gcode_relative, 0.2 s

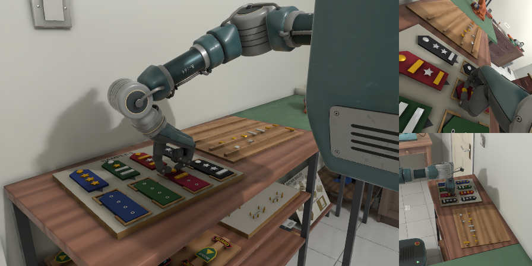R 481 2 870, 0 0 -100, -8 -100 0, 3, tips 18 33 107, 19 57 109, 7 45 63, -10 43 56, -22 42 51. Base. Camera -37 399 1175, 70 -65 -30, -68 -73 -1

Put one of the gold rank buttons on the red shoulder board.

G91 G1 X0.0 Y0.0 Z0.0 A0.0 B0.0 C0.0 S0.5
M100 (thumb) 0.5 -4.4 2.8
M100 (index) -0.9 5.3 3.2
